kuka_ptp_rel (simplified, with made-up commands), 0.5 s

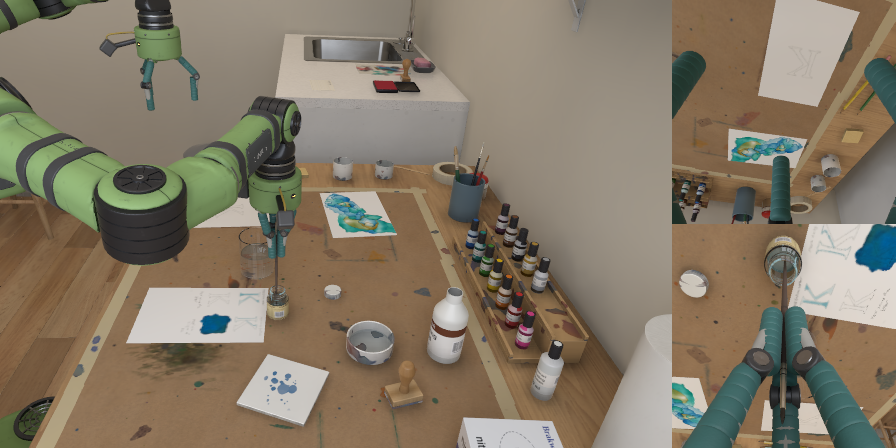R joints 25 81 -23 111 84 -95 -65, 384 -423 140, 0 0 -100, -100 2 0, 4. L joints 107 9 -86 86 106 -98 78, 441 -30 293, 0 0 -100, 0 100 0, 102. Torso joints 689. Camera -114 -975 622, 66 56 -50, 67 -74 4

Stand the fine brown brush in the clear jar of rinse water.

R: PTP_REL {A1 24.93, A2 -13.84, A3 -8.31, A4 -6.50, A5 -3.02, A6 -18.61, A7 7.39}
R: GRIP(0.0)
L: PTP_REL {A1 -0.16, A2 0.04, A3 -0.10, A4 0.01, A5 -0.12, A6 0.13, A7 -0.08}
SET_torso({t1 1.3})
